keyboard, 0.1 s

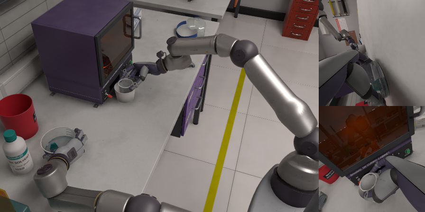R -111 815 1050, -64 49 -59, -63 10 77, 25, tips 16 17 137, 26 86 138, 5 31 79, -11 28 70. L -314 858 730, -58 47 66, -75 0 -66, 106, tips 16 13 135, 28 -113 138, 5 -115 138, -18 -119 132. Camera 885, 2 67 75, 100 -3 0

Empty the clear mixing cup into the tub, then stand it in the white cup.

R> f1 x15 L> x9 thumb 0 2 0 index 0 -1 0 ring 0 -1 0
